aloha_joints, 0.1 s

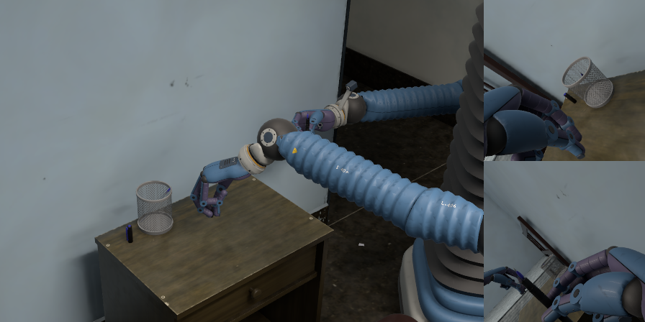R joints 0 14 -18 101 101 -29 1, 589 -9 584, 9 100 1, 100 -9 0, 6, tips 15 31 144, 24 52 142, 6 52 142, -10 36 58. L joints 35 43 -42 99 20 -59 45, 782 321 578, 14 1 -99, -99 -2 -14, 0, tips 17 -39 144, 23 -54 142, 6 -54 142, -8 -32 71. Torso joints 272. Camera 627 1658 1560, 6 -84 -54, -100 -9 2
[0.609, 0.759, -0.728, 1.728, 0.349, -1.023, 0.778, 0.00, 0.017, -0.039, 0.144, 0.023, -0.054, 0.142, 0.006, -0.054, 0.142, -0.008, -0.032, 0.071, 0.004, 0.248, -0.306, 1.762, 1.769, -0.500, 0.013, 0.05, 0.015, 0.031, 0.144, 0.024, 0.052, 0.142, 0.006, 0.052, 0.142, -0.010, 0.036, 0.058, 0.272]

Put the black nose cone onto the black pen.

[0.608, 0.757, -0.749, 1.813, 0.376, -1.063, 0.744, 0.00, 0.017, -0.041, 0.144, 0.024, -0.054, 0.142, 0.006, -0.054, 0.142, -0.008, -0.032, 0.071, 0.004, 0.248, -0.306, 1.763, 1.768, -0.499, 0.014, 0.00, 0.017, 0.046, 0.143, 0.022, 0.043, 0.139, 0.006, 0.045, 0.139, -0.010, 0.036, 0.058, 0.272]
